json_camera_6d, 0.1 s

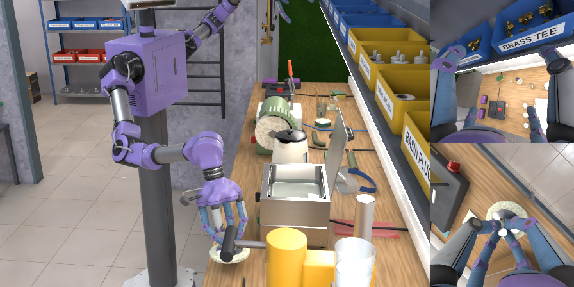R 39 276 1437, 22 97 5, 26 -11 96, 17, tips 0 -18 179, 19 0 178, 0 19 179, -17 1 178. L 413 -712 2467, 80 38 46, 41 21 -89, 195, tips 0 110 179, 110 0 179, 0 -110 179, -110 0 179. Camera 888, -3 -93 -37
{"right": {"position": [0.039, 0.276, 1.437], "rotation": [-0.939, 0.203, 0.278, 0.261, -0.108, 0.959], "gripper": 0.017, "thumb": [0.000, -0.018, 0.179], "index": [0.019, 0.000, 0.178], "middle": [0.000, 0.019, 0.179], "ring": [-0.017, 0.001, 0.178]}, "left": {"position": [0.413, -0.712, 2.467], "rotation": [0.435, -0.900, -0.010, 0.411, 0.208, -0.888], "gripper": 0.195, "thumb": [0.000, 0.110, 0.179], "index": [0.110, 0.000, 0.179], "middle": [0.000, -0.110, 0.179], "ring": [-0.110, 0.000, 0.179]}}

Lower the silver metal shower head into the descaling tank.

{"right": {"position": [0.045, 0.223, 1.422], "rotation": [-0.942, 0.209, 0.262, 0.244, -0.109, 0.964], "gripper": 0.002, "thumb": [0.000, 0.011, 0.159], "index": [-0.017, 0.000, 0.151], "middle": [0.000, -0.021, 0.149], "ring": [0.020, -0.002, 0.149]}, "left": {"position": [0.413, -0.712, 2.467], "rotation": [0.436, -0.900, -0.010, 0.410, 0.208, -0.888], "gripper": 0.195, "thumb": [0.000, 0.110, 0.179], "index": [0.110, 0.000, 0.179], "middle": [0.000, -0.110, 0.179], "ring": [-0.110, 0.000, 0.179]}}
